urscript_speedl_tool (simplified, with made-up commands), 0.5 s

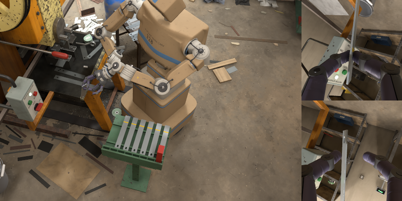R -297 1554 1114, -58 40 -71, 81 33 -48, 34, tips 0 -25 146, 0 26 147. L -308 1414 1034, -83 51 -24, 50 48 -72, 0, tips 0 7 144, 0 -6 146. Base. Camera 1655, 4 83 56, 100 -5 0

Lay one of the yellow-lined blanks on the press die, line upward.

right: speedl(in_tool([-0.007, -0.022, 0.080, 0.22, 0.00, 0.09]), a=5)
right: rq_move(225)
right: set_thumb([0.000, 0.019, 0.000])
right: set_index([0.000, -0.014, 0.000])
left: speedl(in_tool([0.000, 0.000, 0.000, 0.00, 0.00, 0.00]), a=5)
left: rq_move(255)
left: set_thumb([0.000, 0.000, 0.000])
left: set_index([0.000, 0.000, 0.000])
set_base([0.000, 0.000, 0.000])
